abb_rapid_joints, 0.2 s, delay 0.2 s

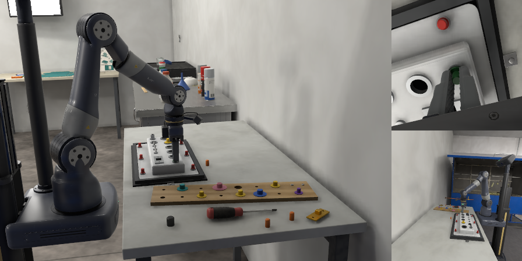R joints -25 22 104 0 54 26, 385 155 70, -1 0 -100, -1 -100 0, 10. Torso joints 461. Base. Camera 237 -1196 531, 16 95 -26, 99 -17 -3
MoveAbsJ [-25.3,21.7,104.3,0.4,54.3,25.9], vmax, fine, tool0;
g_MoveTo 10.4;
Set_torso [460.8];
Set_base [0.0,0.0,0.0];

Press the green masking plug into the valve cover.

MoveAbsJ [-25.2,23.4,105.2,0.4,51.7,25.8], vmax, fine, tool0;
g_MoveTo 0.0;
Set_torso [459.7];
Set_base [0.1,0.2,0.0];
